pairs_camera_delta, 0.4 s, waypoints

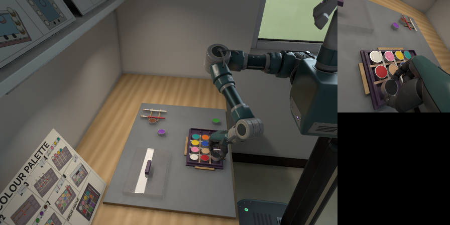R 195 171 1036, -2 82 57, -62 -46 64, 18, tips 15 24 124, 16 69 125, 7 45 63, -10 42 56, -22 41 51. Base. Camera 798, 1 -82 -57

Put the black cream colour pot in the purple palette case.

position x=+0 y=+6 z=+5 rotation rx=+0.8 ry=+0.3 rz=+0.1 grip=-15 thumb thumb_x=+3 thumb_y=+17 thumb_z=-4 index index_x=+2 index_y=-17 index_z=-4 middle middle_x=+0 middle_y=+0 middle_z=+1 ring ring_x=-1 ring_y=+1 ring_z=+0 little little_x=+0 little_y=+1 little_z=+0 | base forward=+0 left=+0 turn_left=+0.0
